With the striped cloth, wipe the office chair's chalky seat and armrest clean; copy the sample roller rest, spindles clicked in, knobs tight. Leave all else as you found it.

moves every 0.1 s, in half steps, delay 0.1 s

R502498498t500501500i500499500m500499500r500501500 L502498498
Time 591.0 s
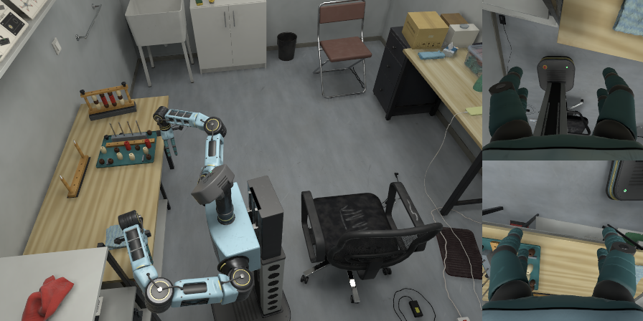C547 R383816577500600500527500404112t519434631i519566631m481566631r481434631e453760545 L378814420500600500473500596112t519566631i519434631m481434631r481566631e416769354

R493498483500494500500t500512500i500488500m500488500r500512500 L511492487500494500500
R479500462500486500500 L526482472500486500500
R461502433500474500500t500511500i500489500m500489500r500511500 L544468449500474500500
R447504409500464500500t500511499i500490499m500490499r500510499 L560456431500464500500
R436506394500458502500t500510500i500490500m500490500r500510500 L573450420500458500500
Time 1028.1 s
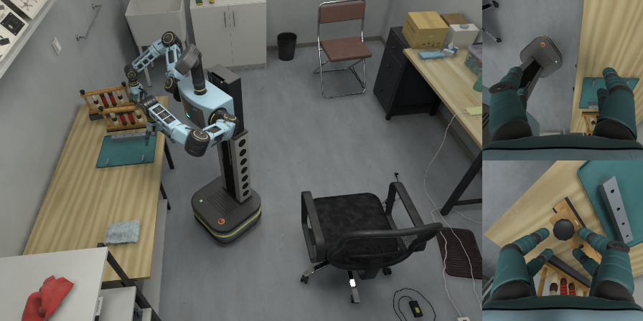C547 R319819684499600500450500414038t519474631i519529631m481525631r481475631e385731706 L382779550500600500400500492112t519566631i519434631m481434631r481566631e439740502

R525496488
R527496486
R521498488500494500500
R513498493500486500500
R506498498500468498500
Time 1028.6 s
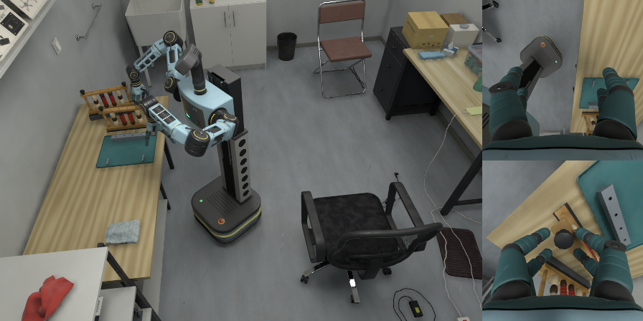C547 R323818681499600501451500413035t519475631i519526631m481525631r481475631e388730705 L382779550500600500400500492112t519566631i519434631m481434631r481566631e439740502

R504498500500450498500
R502500500500430500500
R502500498500414500500e505524514
R504498498500402500500
R504498500500398500500
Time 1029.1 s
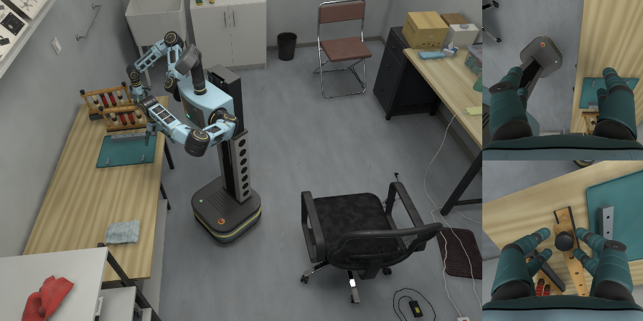C547 R323818681499600500497500400035t519475631i519526631m481525631r481475631e389734707 L382779550500600500400500492112t519566631i519434631m481434631r481566631e439740502

R504498500502398500500
R502498500502400500500e501522512
R502498500502426500500
R502498500500460500500
hold
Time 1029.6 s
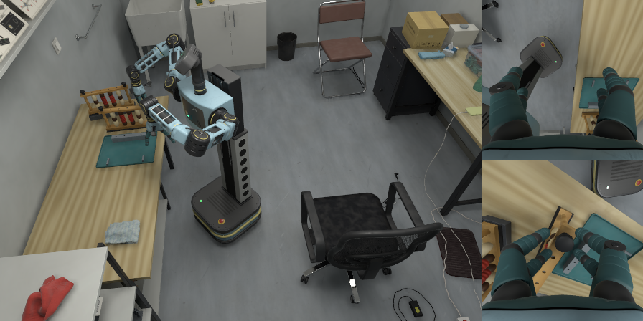C547 R323818681499600500561501421035t519475631i519526631m481525631r481475631e390737710 L382779550500600500400500492112t519566631i519434631m481434631r481566631e439739501

hold
hold
R504500496t500503500i500497500m500497500r500503500
R506500495t500504500i500495500m500496500r500504500
Rt500504500m500496500r500504500
R504498496t500504500i500495500m500496500r500504500
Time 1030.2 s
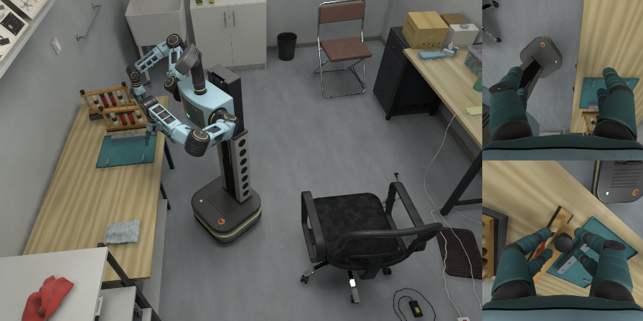C547 R323818681500600500564500423029t519478631i519523631m481523631r481477631e390737710 L382779550500600500400500492112t519566631i519434631m481434631r481566631e439739501

Rt500504500i500496500m500496500r500504500
Rt500504500i500496500m500496500r500504500
Rt500504500i500496500m500496500r500504500
Rt500504500i500496500m500496500r500504500
R502498500500504500500t500504500i500496500m500496500r500504500
